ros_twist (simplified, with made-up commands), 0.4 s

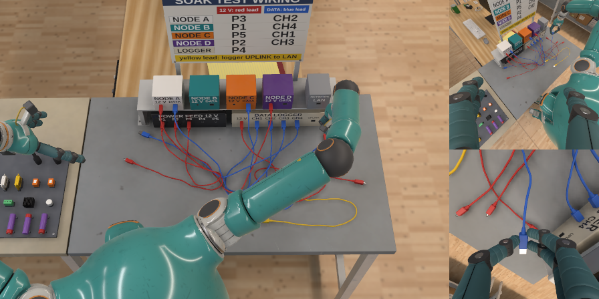R 228 -736 961, 5 -3 -100, 94 34 3, 9, tips 0 -15 145, 12 12 146, -12 11 146. L 295 28 1414, 19 -60 -78, -95 -30 0, 126, tips 0 75 145, 12 -74 147, -12 -74 147. Base. Camera -440 -32 2433, 45 -22 -86, -46 -89 -2

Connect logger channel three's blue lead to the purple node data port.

right_twist: {linear: {x: 0.108, y: 0.200, z: 0.134}, angular: {x: -0.01, y: -0.04, z: 1.19}}
right_gripper: {position: 0.000}
right_thumb: {thumb_x: 0.000, thumb_y: 0.015, thumb_z: -0.010}
right_index: {index_x: 0.000, index_y: -0.014, index_z: -0.009}
right_middle: {middle_x: 0.000, middle_y: -0.012, middle_z: -0.007}
left_twist: {linear: {x: 0.000, y: 0.000, z: 0.000}, angular: {x: 0.00, y: 0.00, z: 0.00}}
left_gripper: {position: 0.126}
left_thumb: {thumb_x: 0.000, thumb_y: 0.000, thumb_z: 0.000}
left_index: {index_x: 0.000, index_y: 0.000, index_z: 0.000}
left_middle: {middle_x: 0.000, middle_y: 0.000, middle_z: 0.000}
cmd_vel: {linear: {x: 0.000, y: 0.000}, angular: {z: 0.000}}
